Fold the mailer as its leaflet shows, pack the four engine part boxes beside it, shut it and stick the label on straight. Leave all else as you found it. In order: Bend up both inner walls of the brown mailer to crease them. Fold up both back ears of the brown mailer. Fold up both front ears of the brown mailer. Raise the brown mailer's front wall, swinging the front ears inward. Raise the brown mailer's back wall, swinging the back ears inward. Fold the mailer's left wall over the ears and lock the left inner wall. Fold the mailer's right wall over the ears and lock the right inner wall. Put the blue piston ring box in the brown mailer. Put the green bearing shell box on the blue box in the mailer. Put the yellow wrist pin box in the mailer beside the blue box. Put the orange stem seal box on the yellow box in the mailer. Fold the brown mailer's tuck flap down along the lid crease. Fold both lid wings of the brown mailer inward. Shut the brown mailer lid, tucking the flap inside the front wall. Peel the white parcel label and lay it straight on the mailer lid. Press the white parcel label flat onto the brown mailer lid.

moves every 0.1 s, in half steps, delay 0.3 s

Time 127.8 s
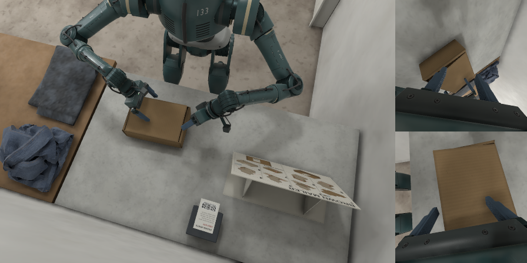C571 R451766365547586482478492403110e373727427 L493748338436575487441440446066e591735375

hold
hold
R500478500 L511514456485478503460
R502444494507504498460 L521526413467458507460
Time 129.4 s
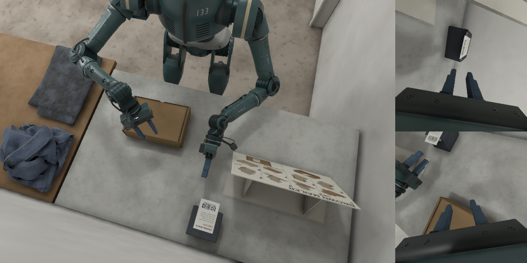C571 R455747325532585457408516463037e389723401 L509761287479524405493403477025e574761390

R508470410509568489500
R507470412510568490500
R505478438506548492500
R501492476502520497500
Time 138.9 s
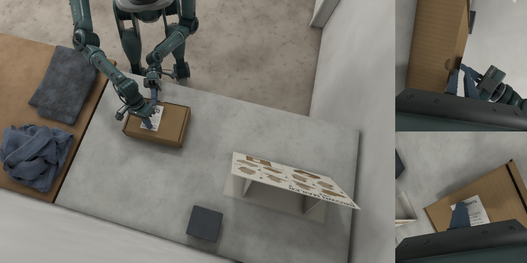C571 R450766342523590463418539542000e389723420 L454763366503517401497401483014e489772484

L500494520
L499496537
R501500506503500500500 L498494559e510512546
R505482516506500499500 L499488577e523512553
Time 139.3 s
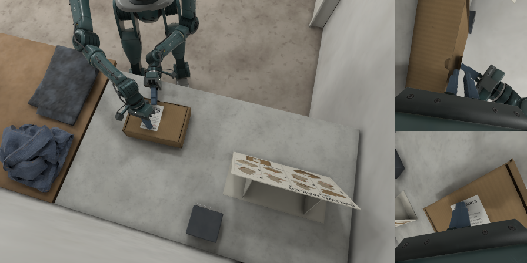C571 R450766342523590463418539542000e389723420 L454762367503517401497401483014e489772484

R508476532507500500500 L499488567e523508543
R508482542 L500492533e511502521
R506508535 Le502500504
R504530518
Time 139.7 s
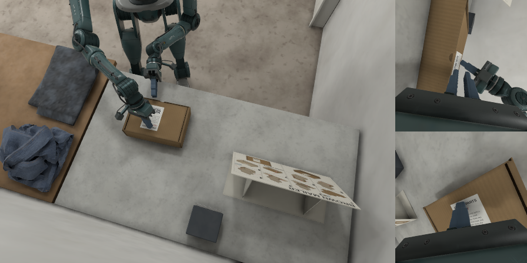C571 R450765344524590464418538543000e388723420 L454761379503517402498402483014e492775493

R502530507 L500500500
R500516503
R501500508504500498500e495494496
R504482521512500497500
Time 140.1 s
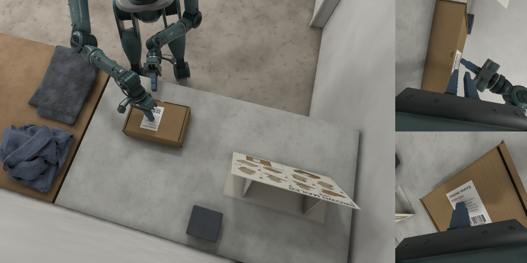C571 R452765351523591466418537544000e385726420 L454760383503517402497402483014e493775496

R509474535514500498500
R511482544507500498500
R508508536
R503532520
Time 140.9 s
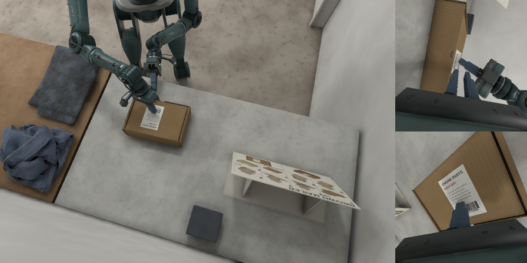C571 R454766360525593472419536546000e382729421 L453760384503517401497402483014e493775496

hold
R494474501502500501540
R484438505 L503498500500500500526
R460420510 L515480504
R438424515 L527462508
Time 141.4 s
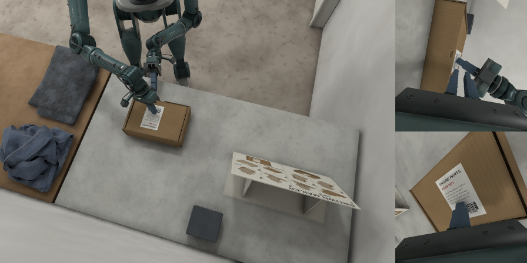C571 R454766360525593472419536546000e382729421 L453760384503517401497401483014e493775496

R425430518e430482496 L533456510
R421434520e430480499 L534454508
R421434520e435482503 L534454508
R428438518e444482505 L531458509
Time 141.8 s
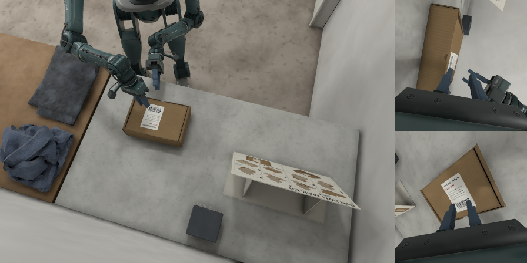C571 R444750363525593472419536546030e375725420 L457754385503517401498401483040e495775496

R456462511 L519476505
L506490502
R500500500
R500500500
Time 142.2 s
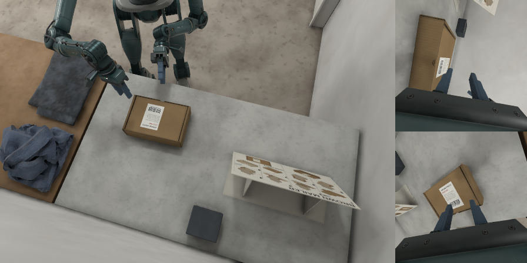C571 R428737368525593472419536546040e361722420 L464745387503517401498401483040e500774494

hold
hold
L498502499
hold
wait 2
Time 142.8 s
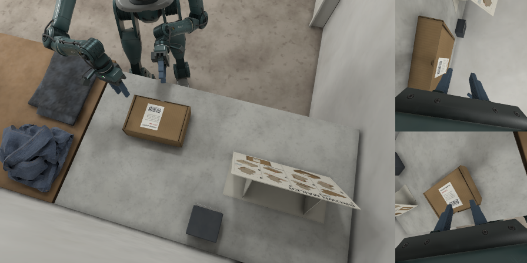C571 R428736368525593472419536546040e359721420 L464745387503517401498401483040e501774493

hold
hold
hold
hold
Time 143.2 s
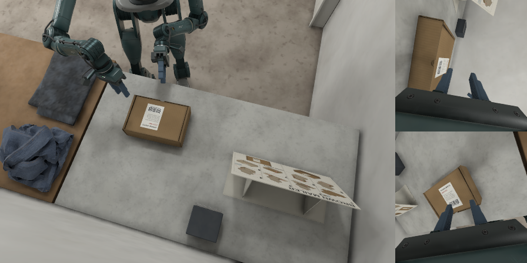C571 R428736368525593472419536546040e359721420 L464745387503517401498401483040e501774493

hold
hold
hold
hold
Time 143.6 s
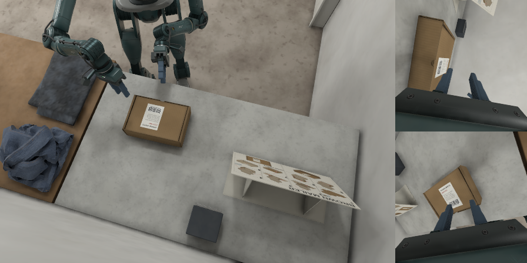C571 R428736368525593472419536546040e359721420 L464745387503517401498401483040e501774493

done
